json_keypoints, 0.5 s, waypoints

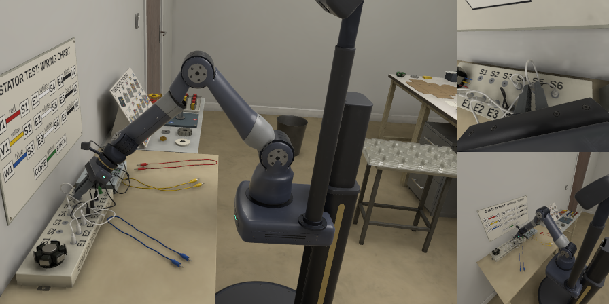R 689 80 85, 63 32 -71, 45 -89 0, 10. Base. Camera 274 1225 794, -4 -91 -42, -100 2 7
{"arm": {"points": [613.4, 42.1, 170.2, 682.5, 93.9, 85.5, 696.2, 66.6, 85.4]}, "base": [0.0, 0.0, 0.000]}

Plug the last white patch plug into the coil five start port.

{"arm": {"points": [614.8, 43.3, 156.9, 686.1, 90.6, 72.2, 695.3, 72.3, 72.2]}, "base": [0.1, 0.1, 0.000]}
